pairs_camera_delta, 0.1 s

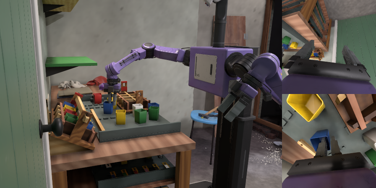R -178 57 1489, -4 97 23, 99 7 -12, 18. L 308 67 875, -57 79 23, -8 22 -97, 94. Base. Camera 470, 1 -97 -23

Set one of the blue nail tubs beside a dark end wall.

R: position x=+0 y=+0 z=+0 grip=-18 | L: position x=+0 y=+0 z=+0 | base forward=+0 left=+0 turn_left=+0.0
